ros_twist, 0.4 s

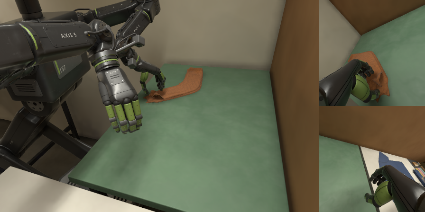R 398 -248 951, 3 -3 -100, 62 -78 4, 36, tips 15 21 124, 21 72 125, 4 72 125, -13 73 121, -28 75 109. L 375 106 847, 3 2 -100, -85 -52 -4, 47, tips 15 -16 124, 21 -78 125, 4 -78 126, -12 -78 121, -28 -80 109. Base. Camera 569 -652 1271, -19 82 -55, 98 18 -7

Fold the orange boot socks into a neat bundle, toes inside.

right_twist: {linear: {x: 0.000, y: 0.000, z: 0.000}, angular: {x: 0.00, y: 0.00, z: 0.00}}
right_gripper: {position: 0.036}
right_thumb: {thumb_x: 0.000, thumb_y: 0.000, thumb_z: 0.000}
right_index: {index_x: 0.000, index_y: 0.000, index_z: 0.000}
right_middle: {middle_x: 0.000, middle_y: 0.000, middle_z: 0.000}
right_ring: {ring_x: 0.000, ring_y: 0.000, ring_z: 0.000}
right_little: {little_x: 0.000, little_y: 0.000, little_z: 0.000}
left_twist: {linear: {x: -0.001, y: 0.002, z: -0.018}, angular: {x: 0.01, y: -0.03, z: -0.01}}
left_gripper: {position: 0.052}
left_thumb: {thumb_x: 0.000, thumb_y: 0.007, thumb_z: 0.000}
left_index: {index_x: 0.000, index_y: -0.005, index_z: 0.000}
left_middle: {middle_x: 0.000, middle_y: -0.007, middle_z: 0.000}
left_ring: {ring_x: 0.000, ring_y: -0.007, ring_z: 0.000}
left_little: {little_x: 0.000, little_y: -0.006, little_z: 0.000}
cmd_vel: {linear: {x: 0.000, y: 0.000}, angular: {z: 0.000}}
